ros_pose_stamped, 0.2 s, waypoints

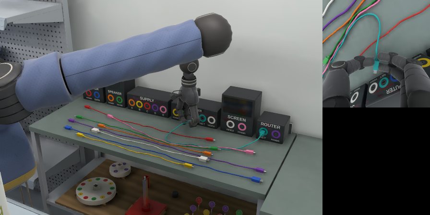R 811 -278 42, 1 0 -100, 45 89 0, 5, tips 0 -15 158, 15 11 159, -15 14 160. Base. Camera -396 -1181 824, 68 60 -42, 65 -76 -2
pose: {position: {x: 0.8112, y: -0.2776, z: 0.0421}, orientation: {x: 0.232, y: 0.973, z: 0.001, w: 0.004}}
gripper: {position: 0.0045}
thumb: {thumb_x: 0.0000, thumb_y: -0.0145, thumb_z: 0.1577}
index: {index_x: 0.0152, index_y: 0.0111, index_z: 0.1593}
middle: {middle_x: -0.0152, middle_y: 0.0139, middle_z: 0.1601}
base: {forward: 0.0000, left: 0.0000, turn_left: 0.000}

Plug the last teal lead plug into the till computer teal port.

pose: {position: {x: 0.8122, y: -0.2825, z: 0.0573}, orientation: {x: 0.168, y: 0.986, z: 0.007, w: -0.006}}
gripper: {position: 0.0000}
thumb: {thumb_x: 0.0000, thumb_y: 0.0074, thumb_z: 0.1426}
index: {index_x: 0.0152, index_y: -0.0058, index_z: 0.1480}
middle: {middle_x: -0.0152, middle_y: -0.0066, middle_z: 0.1480}
base: {forward: 0.0002, left: 0.0000, turn_left: 0.000}
